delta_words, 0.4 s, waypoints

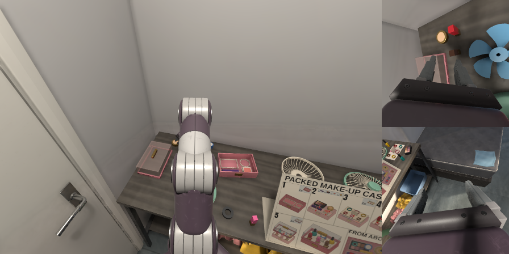R 451 545 -309, 75 64 14, 18 0 -98, 94. L -56 683 651, -32 81 48, 67 56 -49, 46. Base. Head 59 41. Camera 807, 0 66 75, 100 0 0

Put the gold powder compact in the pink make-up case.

R up 1 L left 29 down 4 near 21 tipaway 14 ccw 48 tipright 18
